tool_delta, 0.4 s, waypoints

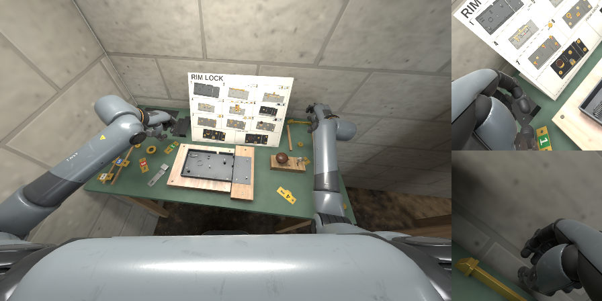R 417 536 546, 5 88 48, 8 -48 87, 16, tips 19 48 121, 27 80 125, 6 80 125, -13 37 59. L -229 469 382, -1 100 -1, -41 -1 -91, 6, tips 17 -30 108, 25 -62 109, 6 -44 75, -13 -40 67. Base. Camera 1451, 0 84 55, 100 0 0

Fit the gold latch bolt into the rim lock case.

R501474549501498501501t500500500i500500500m500500500r500500501 L500500500t500500500i500500500m500500500r500500500 B500500500
